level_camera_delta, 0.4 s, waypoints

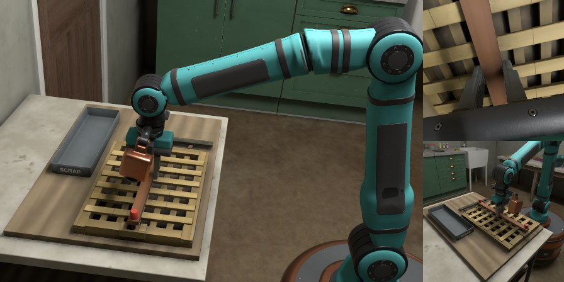R -96 790 1110, 0 100 0, 100 0 -9, 25. Camera 1621, 4 52 85, 100 -8 0

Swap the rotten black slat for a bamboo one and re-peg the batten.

R500517500500500500476
